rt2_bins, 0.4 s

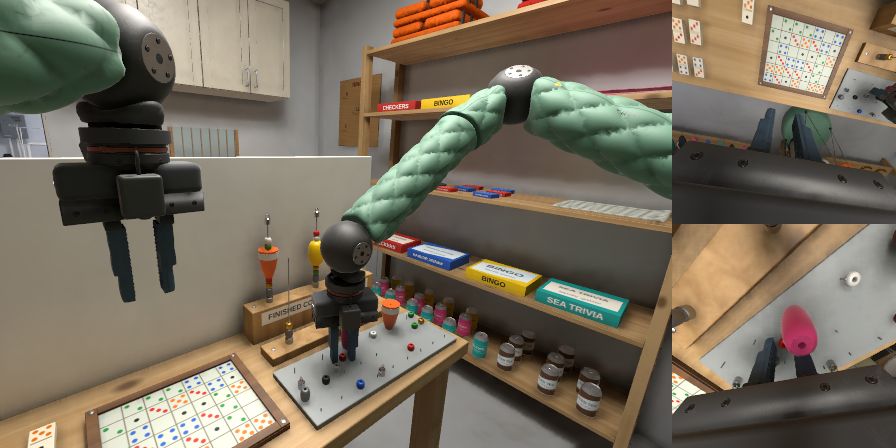R 609 115 24, 0 0 -100, -38 -93 0, 22. L 568 410 257, 0 0 -100, 5 -100 0, 24. Camera 215 438 401, 77 -58 -25, -60 -80 3

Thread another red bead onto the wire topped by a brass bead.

0 128 129 128 128 128 128 255 128 128 128 128 128 128 199
